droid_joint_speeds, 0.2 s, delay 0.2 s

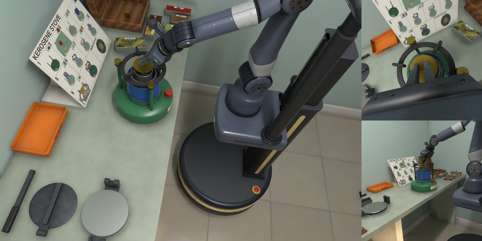R joints -14 5 106 -27 35 -138, 495 49 253, 62 -11 -77, -18 -98 -1, 15. Torso joints 458. Base. Camera 331 793 1035, -1 -54 -84, -99 -13 9

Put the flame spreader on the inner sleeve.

[-0.01, 0.03, -0.01, -0.02, 0.01, 0.04, 0.89, 0.000, 0.000, 0.000, 0.00]
